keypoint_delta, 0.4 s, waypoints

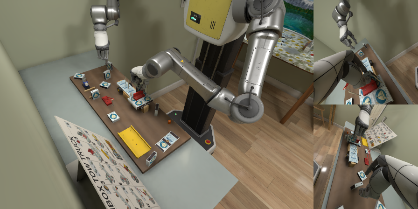R -235 550 880, 0 100 0, 17 0 -98, 29, tips 13 20 134, 16 83 135, 7 47 80, -11 43 71. L -39 564 684, -7 100 6, 66 9 -75, 0, tips 17 -40 134, 18 -64 135, 7 -49 68, -11 -47 60. Base. Camera 1535, 5 70 71, 100 -7 0

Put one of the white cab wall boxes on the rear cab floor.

R497506493515501500486500499t500500500i500499500m500500500r500500500 L500500500503500497498499503t500501500i501499500m500500500r500500500 B500500500
